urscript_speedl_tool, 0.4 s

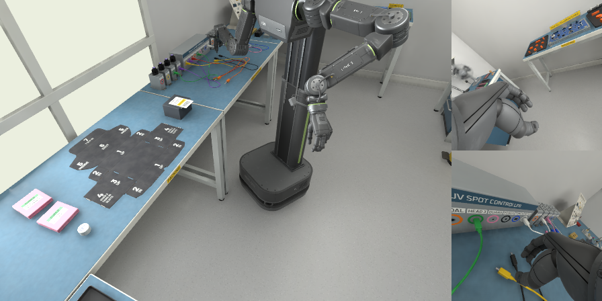R -99 794 1920, -9 100 -1, -9 1 100, 25, tips 12 21 104, 20 58 105, 5 58 105, -9 34 55, -18 33 50. L 277 646 711, -8 100 -2, -24 0 97, 26, tips 13 -20 104, 20 -59 106, 5 -59 105, -8 -34 56, -18 -33 50. Base. Camera 1677, -3 68 73, 100 4 0

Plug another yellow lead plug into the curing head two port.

speedl(in_tool([-0.013, -0.003, 0.003, 0.00, 0.00, -0.03]), a=5) # right
rq_move(175) # right
set_thumb([0.000, 0.000, 0.000]) # right
set_index([0.000, 0.000, 0.000]) # right
set_middle([0.000, 0.000, 0.000]) # right
set_ring([0.000, 0.000, 0.000]) # right
set_little([0.000, 0.000, 0.000]) # right
speedl(in_tool([0.000, 0.000, 0.000, 0.00, 0.00, 0.00]), a=5) # left
rq_move(174) # left
set_thumb([0.000, 0.000, 0.000]) # left
set_index([0.000, 0.000, 0.000]) # left
set_middle([0.000, 0.000, 0.000]) # left
set_ring([0.000, 0.000, 0.000]) # left
set_little([0.000, 0.000, 0.000]) # left
set_base([0.000, 0.000, 0.000])
